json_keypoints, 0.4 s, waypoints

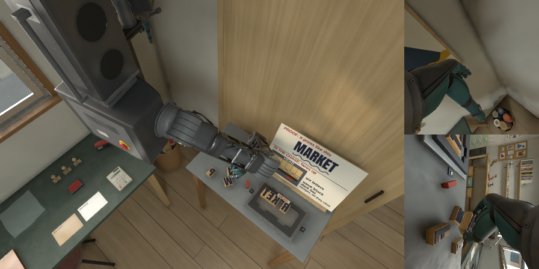R 205 -352 74, -38 64 -67, -86 -51 0, 29, tips 15 16 124, 15 77 125, 6 44 63, -10 42 56. L 496 301 526, 1 -1 -100, -49 -87 0, 96, tips 15 12 123, 21 -106 124, 4 -106 125, -13 -107 122. Base. Camera -300 -553 1300, 44 32 -84, 50 -86 -6
{"right": {"points": [250.2, -428.6, 154.3, 225.7, -339.7, 73.7, 183.4, -364.8, 73.8], "thumb": [15.4, 16.4, 124.1], "index": [14.9, 76.7, 125.1], "middle": [6.5, 44.4, 63.2], "ring": [-9.9, 42.0, 55.7]}, "left": {"points": [494.4, 302.2, 645.8, 467.6, 250.2, 526.1, 524.5, 351.3, 525.6], "thumb": [15.0, 12.0, 123.1], "index": [21.1, -105.7, 124.2], "middle": [4.0, -106.2, 125.3], "ring": [-12.5, -106.9, 121.5]}, "base": [0.0, 0.0, 0.000]}

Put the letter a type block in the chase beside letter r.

{"right": {"points": [257.2, -472.0, 164.6, 184.6, -417.4, 84.4, 169.6, -447.8, 84.5], "thumb": [16.8, 34.2, 121.1], "index": [17.0, 59.9, 122.2], "middle": [6.5, 44.4, 63.1], "ring": [-9.9, 41.6, 56.5]}, "left": {"points": [494.7, 302.3, 646.3, 467.9, 250.3, 526.5, 524.8, 351.4, 526.0]}, "base": [-0.1, -0.2, 0.000]}
